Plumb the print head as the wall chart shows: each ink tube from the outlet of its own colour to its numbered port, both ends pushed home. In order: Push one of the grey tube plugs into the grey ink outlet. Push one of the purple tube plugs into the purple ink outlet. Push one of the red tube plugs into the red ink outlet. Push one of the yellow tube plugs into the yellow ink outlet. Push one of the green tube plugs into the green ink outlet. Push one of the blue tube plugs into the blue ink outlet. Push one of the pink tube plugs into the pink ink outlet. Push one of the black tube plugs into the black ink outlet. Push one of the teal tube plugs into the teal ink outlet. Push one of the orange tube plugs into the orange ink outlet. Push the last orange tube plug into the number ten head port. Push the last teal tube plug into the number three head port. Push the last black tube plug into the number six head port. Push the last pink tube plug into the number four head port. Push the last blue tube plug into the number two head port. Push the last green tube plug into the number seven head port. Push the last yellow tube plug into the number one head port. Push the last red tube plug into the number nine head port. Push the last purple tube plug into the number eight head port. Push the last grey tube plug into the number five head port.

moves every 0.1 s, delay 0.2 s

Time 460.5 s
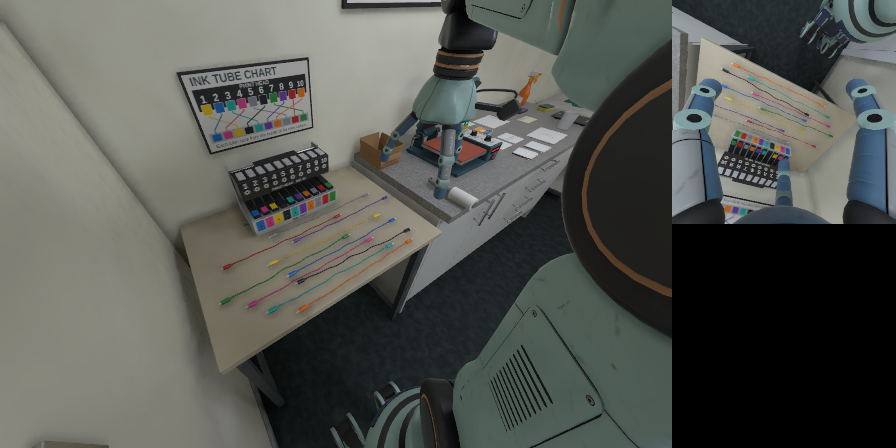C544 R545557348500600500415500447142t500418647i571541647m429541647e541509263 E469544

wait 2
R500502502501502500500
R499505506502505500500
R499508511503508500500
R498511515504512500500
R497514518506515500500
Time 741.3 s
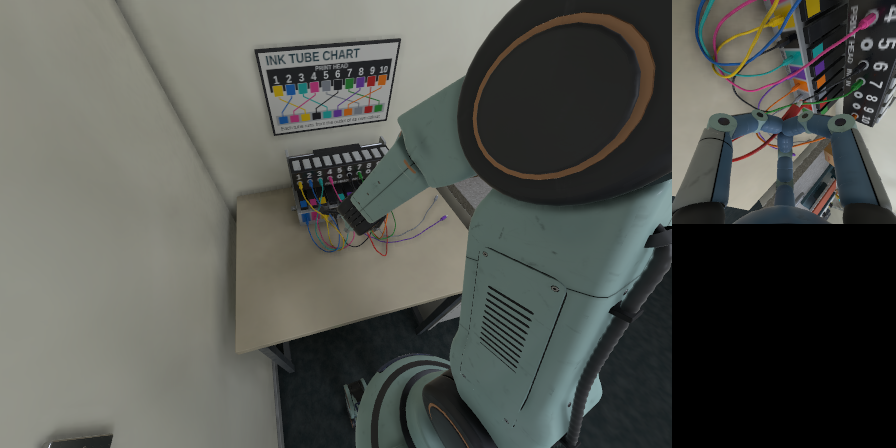C551 R525632371509576564560445558001t500491632i505503630m493506633e538514285 E486552

R529499545506504498500
R529502545506504498500
R526504544505503498500
R522505541504502498500
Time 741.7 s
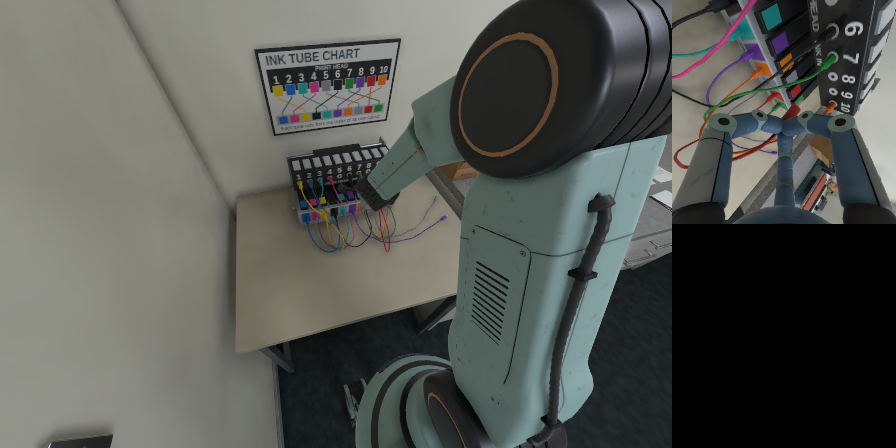C551 R536631389514571569562440550001t500491632i505503630m493506633e541519295 E486552

R516505537503502499500
R510505530502501499500
R503505522
R499504516501500500500t500509493i491495493m512491489
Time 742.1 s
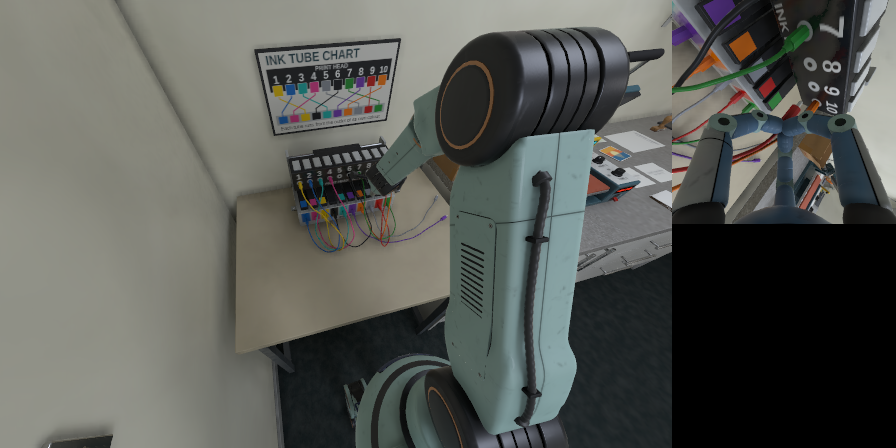C551 R544633405517569571562437546001t500491632i505503630m493506633e542525305 E486552

R498502509t500508494i492496494m511492490
Rt500508495i493496495m510492491
hold
R500500500
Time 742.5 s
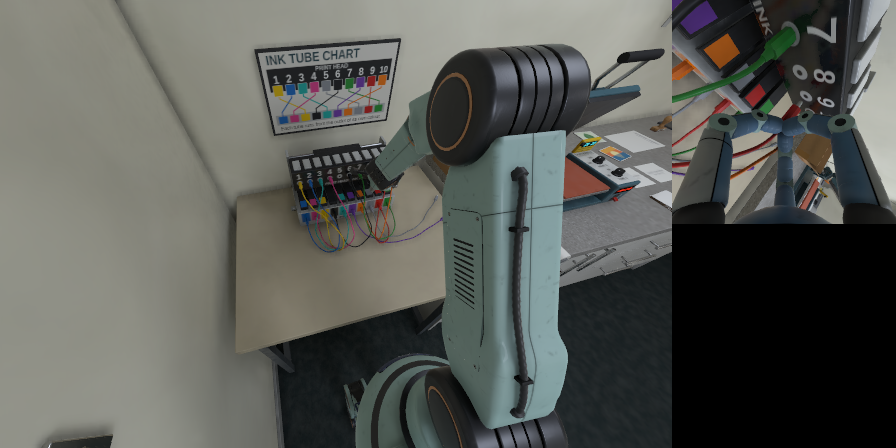C551 R544634409517568571562436546001t500491633i505503630m492506633e542528308 E486552

hold
hold
hold
R499500502
R498500505501499500500
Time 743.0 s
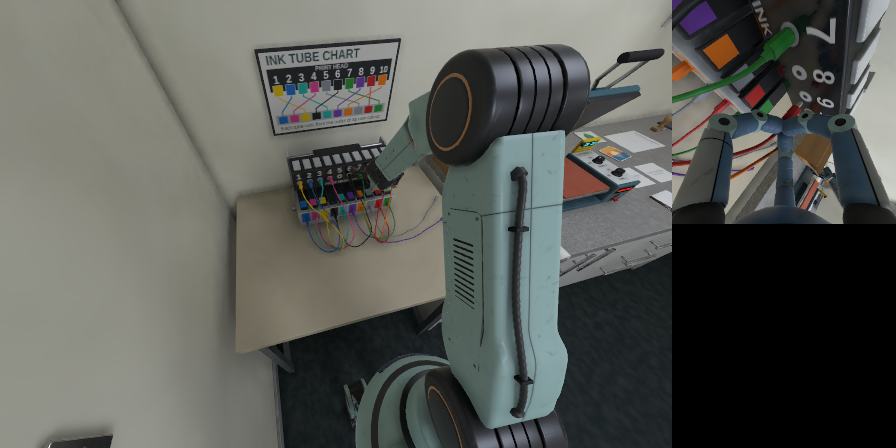C551 R544634409517568571562436546001t500491633i505503630m492506633e542528308 E486552

R498500506
R499500507500500500500
R498500507
R498500507
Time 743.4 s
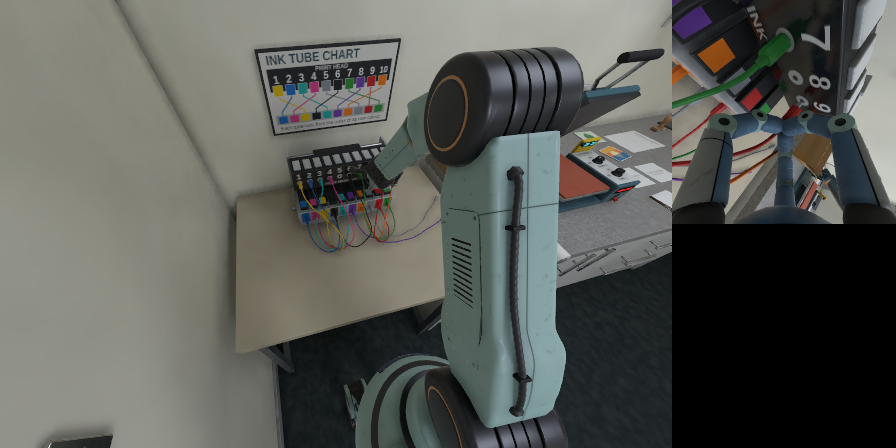C551 R543635412517568572562436546001t500491633i505503630m492506633e542529310 E486552

R498500509t500509494i491495494m512492490
R497500511t500510493i490494492m513491489
R497499511t500511492i489494491m515490487
R498500511
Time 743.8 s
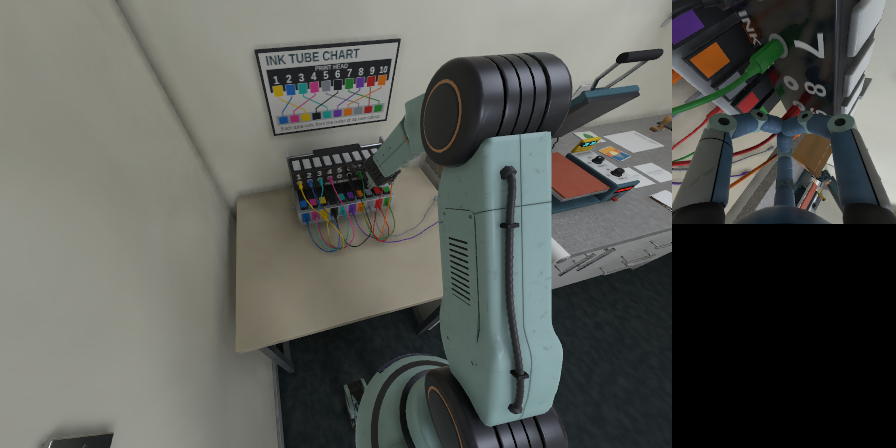C551 R542634415517568572562436546001t500490633i505502630m492505633e541530312 E486552

R498500509
hold
R499500505
R500500501
